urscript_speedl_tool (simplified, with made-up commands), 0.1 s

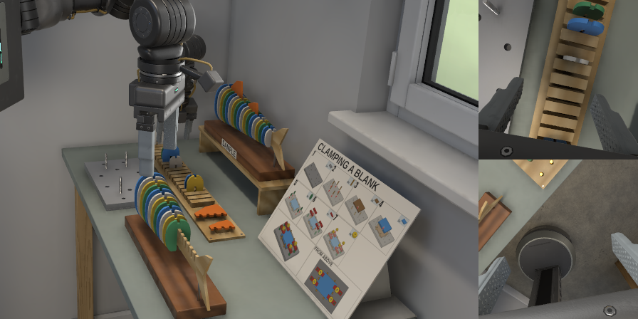R -99 393 995, 0 100 0, -19 0 -98, 110. L -150 692 1905, -10 96 25, 92 0 39, 73. Base. Camera 835, 2 37 93, 100 -7 0

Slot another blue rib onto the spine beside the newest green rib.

right: speedl(in_tool([0.000, 0.000, 0.000, 0.00, 0.00, 0.00]), a=5)
right: rq_move(0)
left: speedl(in_tool([0.179, 0.055, 0.099, 0.02, 0.03, 0.05]), a=5)
left: rq_move(85)
set_base([0.000, 0.000, 0.00])
